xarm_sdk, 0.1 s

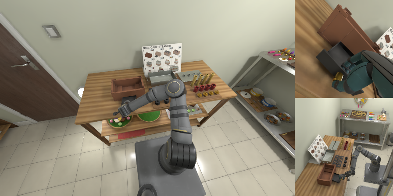R 468 209 37, 13 -2 -99, 98 -13 13, 23, tips 14 20 105, 18 55 106, 4 55 105. Base. Camera 14 144 712, 61 -13 -79, -20 -98 0
arm.set_servo_cartesian([467.9, 208.8, 37.1, 172.3, 0.0, 82.5])
arm.set_gripper_position(240)
arm.move_thumb(14.0, 19.9, 104.7)
arm.move_index(17.9, 55.1, 105.7)
arm.move_middle(3.6, 55.3, 105.2)
base.move(0.0, 0.0, 0.0)

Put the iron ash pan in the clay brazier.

arm.set_servo_cartesian([472.1, 204.5, 37.5, 172.0, 0.0, 84.5])
arm.set_gripper_position(84)
arm.move_thumb(14.3, 39.0, 99.7)
arm.move_index(17.1, 40.5, 100.5)
arm.move_middle(3.3, 48.6, 102.6)
base.move(0.1, 0.1, 0.0)
